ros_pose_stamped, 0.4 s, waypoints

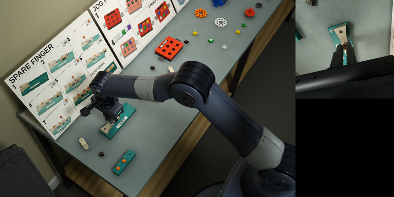R 647 44 63, 0 -1 -100, 100 -8 0, 10. Base. Camera 195 517 1177, 28 -47 -84, -86 -52 0
pose: {position: {x: 0.6466, y: 0.0445, z: 0.0628}, orientation: {x: 0.735, y: 0.678, z: -0.002, w: 0.005}}
gripper: {position: 0.0105}
base: {forward: 0.0000, left: 0.0000, turn_left: 0.000}

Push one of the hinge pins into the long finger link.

pose: {position: {x: 0.6466, y: 0.0444, z: 0.0543}, orientation: {x: 0.735, y: 0.678, z: -0.002, w: 0.004}}
gripper: {position: 0.0003}
